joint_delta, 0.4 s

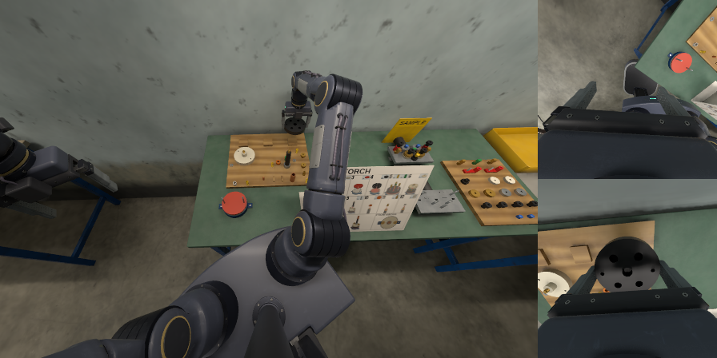R joints 29 49 -1 55 -18 67 5, 550 -509 139, 0 0 -100, -49 -87 0, 108. L joints -14 4 1 92 -19 89 16, 384 225 409, 0 0 -100, 0 -100 0, 110. Torso joints 587. Base. Head -32 59. Camera 31 -37 765, 44 -27 -86, -52 -85 0

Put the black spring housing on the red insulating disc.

R416369489696487463594490 L500500500500500499500500 B500500500 E500500
